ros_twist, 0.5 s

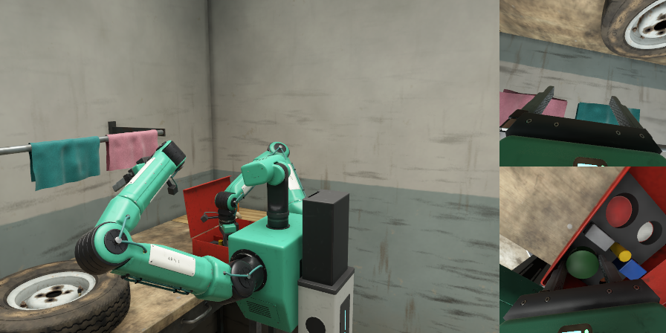R 343 -107 43, -1 0 -100, 75 -66 0, 62. L 456 262 384, 87 0 -50, -1 100 -1, 110. Base. Camera -547 1106 656, 53 -83 -17, -84 -54 -2

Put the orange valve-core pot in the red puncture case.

right_twist: {linear: {x: 0.003, y: -0.012, z: 0.128}, angular: {x: 0.00, y: 0.00, z: 0.00}}
right_gripper: {position: 0.059}
left_twist: {linear: {x: 0.000, y: 0.000, z: 0.000}, angular: {x: 0.00, y: 0.00, z: 0.00}}
left_gripper: {position: 0.110}
cmd_vel: {linear: {x: 0.000, y: 0.000}, angular: {z: 0.000}}
